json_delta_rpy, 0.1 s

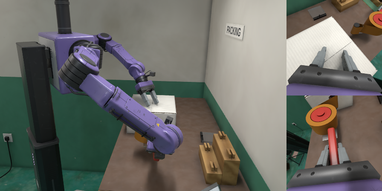R 207 -514 99, 30 70 -65, 84 -52 -17, 26. L 426 -189 148, 6 -64 -76, -100 -10 0, 50. Base. Camera -286 -1157 601, 53 78 -32, 83 -56 1

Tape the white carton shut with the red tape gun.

{"right": {"position": {"x": 11.8, "y": -8.0, "z": 11.5}, "rotation": {"roll": 2.0, "pitch": 3.8, "yaw": -1.3}, "grip": 0.17}}
